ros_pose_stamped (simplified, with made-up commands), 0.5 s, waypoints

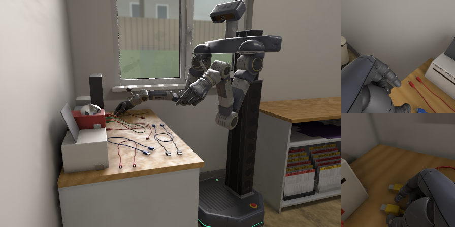R 591 -510 787, 72 11 -68, 14 -99 -1, 13, tips 16 28 125, 15 67 126, 6 43 74, -10 40 66, -21 39 59. L 526 265 996, 56 -46 -68, -64 -77 -1, 19, tips 15 -23 124, 15 -71 125, 6 -43 74, -10 -40 66, -22 -39 59. Base. Camera 1008 1091 1175, -46 -86 -23, -88 47 0
right_pose: {position: {x: 0.5913, y: -0.5096, z: 0.7871}, orientation: {x: -0.915, y: -0.063, z: -0.397, w: 0.031}}
right_gripper: {position: 0.0127}
right_thumb: {thumb_x: 0.0156, thumb_y: 0.0275, thumb_z: 0.1247}
right_index: {index_x: 0.0153, index_y: 0.0672, index_z: 0.1256}
right_middle: {middle_x: 0.0062, middle_y: 0.0432, middle_z: 0.0741}
right_ring: {ring_x: -0.0102, ring_y: 0.0404, ring_z: 0.0664}
right_little: {little_x: -0.0212, little_y: 0.0387, little_z: 0.0592}
left_pose: {position: {x: 0.5260, y: 0.2653, z: 0.9958}, orientation: {x: 0.863, y: -0.313, z: 0.375, w: 0.132}}
left_gripper: {position: 0.0191}
left_thumb: {thumb_x: 0.0153, thumb_y: -0.0230, thumb_z: 0.1243}
left_index: {index_x: 0.0153, index_y: -0.0709, index_z: 0.1254}
left_middle: {middle_x: 0.0064, middle_y: -0.0434, middle_z: 0.0738}
left_ring: {ring_x: -0.0101, ring_y: -0.0402, ring_z: 0.0657}
left_little: {little_x: -0.0216, little_y: -0.0388, little_z: 0.0595}
base: {forward: 0.0000, left: 0.0000, turn_left: 0.000}

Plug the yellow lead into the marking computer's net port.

right_pose: {position: {x: 0.5941, y: -0.5127, z: 0.7730}, orientation: {x: -0.915, y: -0.065, z: -0.398, w: 0.029}}
right_gripper: {position: 0.0000}
right_thumb: {thumb_x: 0.0147, thumb_y: 0.0355, thumb_z: 0.1247}
right_index: {index_x: 0.0154, index_y: 0.0578, index_z: 0.1257}
right_middle: {middle_x: 0.0058, middle_y: 0.0434, middle_z: 0.0734}
right_ring: {ring_x: -0.0105, ring_y: 0.0402, ring_z: 0.0662}
right_little: {little_x: -0.0208, little_y: 0.0387, little_z: 0.0593}
left_pose: {position: {x: 0.5257, y: 0.2656, z: 0.9959}, orientation: {x: 0.863, y: -0.313, z: 0.375, w: 0.132}}
left_gripper: {position: 0.0192}
left_thumb: {thumb_x: 0.0153, thumb_y: -0.0231, thumb_z: 0.1243}
left_middle: {middle_x: 0.0064, middle_y: -0.0435, middle_z: 0.0740}
left_ring: {ring_x: -0.0102, ring_y: -0.0402, ring_z: 0.0653}
left_little: {little_x: -0.0209, little_y: -0.0395, little_z: 0.0589}
base: {forward: 0.0003, left: -0.0001, turn_left: 0.001}
